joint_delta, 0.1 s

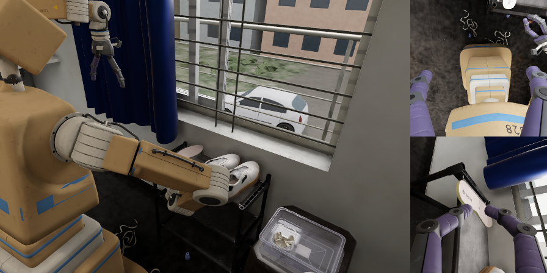R joints 62 50 -119 101 43 -5 79, 470 -165 603, 72 66 -23, 40 -11 91, 16, tips 0 -16 146, 0 16 146. L joints 166 -13 -141 72 -32 81 -81, 405 55 962, 0 0 -100, 0 -100 0, 126, tips 0 75 146, 0 -74 147. Torso joints 248. Base. Camera -280 -716 1268, 78 40 -48, 47 -88 3

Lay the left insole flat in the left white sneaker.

R458431500415569539481499t500500500i500500500 L499500501501500499500500 B500500500
